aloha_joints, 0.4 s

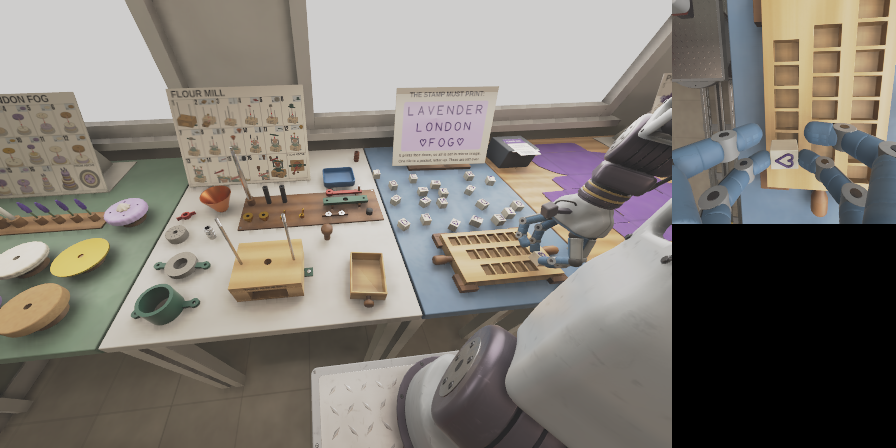R joints 51 18 123 1 49 -52, 566 -300 71, -10 15 -98, 99 1 -10, 33, tips 18 -25 131, 18 24 131, -18 20 147, -18 -20 147. Torso joints 298. Base. Camera 322 182 489, 67 -7 -73, -10 -99 0
[0.882, 0.321, 2.151, 0.021, 0.848, -0.902, 0.26, 0.018, -0.025, 0.131, 0.018, 0.024, 0.131, -0.018, 0.020, 0.147, -0.018, -0.020, 0.147, 0.298, 0.000, 0.000, 0.000]

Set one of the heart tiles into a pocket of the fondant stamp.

[0.876, 0.351, 2.158, 0.014, 0.817, -0.890, 0.26, 0.018, -0.025, 0.131, 0.018, 0.024, 0.131, -0.018, 0.013, 0.145, -0.018, -0.014, 0.146, 0.298, 0.000, 0.000, 0.000]
